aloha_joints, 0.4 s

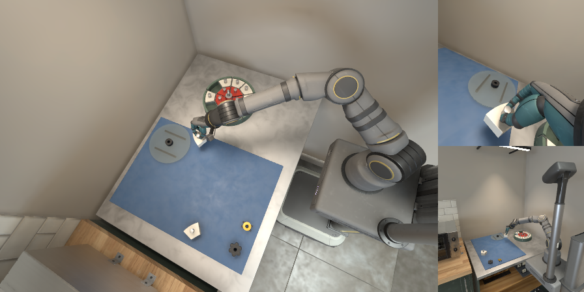R joints 29 59 60 78 -76 35 67, 662 110 111, 7 33 -94, 98 -20 0, 3, tips 12 28 105, 13 51 105, 6 37 56. Torso joints 581. Base. Camera 374 345 855, 24 -28 -93, -90 -43 -10
[0.512, 1.031, 1.042, 1.361, -1.323, 0.602, 1.178, 0.04, 0.012, 0.028, 0.105, 0.013, 0.051, 0.105, 0.006, 0.037, 0.056, 0.581, 0.000, 0.000, 0.000]

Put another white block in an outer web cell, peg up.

[0.716, 1.245, 1.240, 1.123, -1.116, 0.711, 0.518, 0.00, 0.014, 0.035, 0.103, 0.014, 0.044, 0.103, 0.006, 0.037, 0.055, 0.582, 0.000, 0.000, 0.000]
